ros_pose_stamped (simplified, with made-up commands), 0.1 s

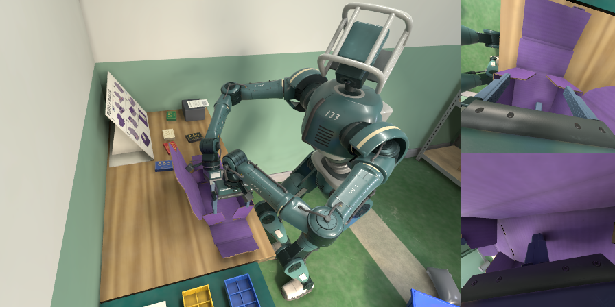R 493 -7 15, 2 49 -87, 1 -87 -49, 0. L 465 109 91, 0 0 -100, 100 0 0, 108. Base. Camera 697 683 832, -27 -73 -63, -95 30 6
right_pose: {position: {x: 0.4932, y: -0.0067, z: 0.0152}, orientation: {x: -0.968, y: -0.001, z: -0.012, w: 0.252}}
right_gripper: {position: 0.0000}
left_pose: {position: {x: 0.4650, y: 0.1093, z: 0.0909}, orientation: {x: -0.709, y: -0.706, z: 0.000, w: 0.002}}
left_gripper: {position: 0.1075}
base: {forward: 0.0000, left: 0.0000, turn_left: 0.000}

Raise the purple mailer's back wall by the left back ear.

right_pose: {position: {x: 0.4908, y: -0.0071, z: -0.0028}, orientation: {x: -0.970, y: 0.001, z: -0.004, w: 0.244}}
left_pose: {position: {x: 0.4737, y: 0.1094, z: 0.0779}, orientation: {x: -0.709, y: -0.706, z: 0.006, w: 0.004}}
left_gripper: {position: 0.0675}
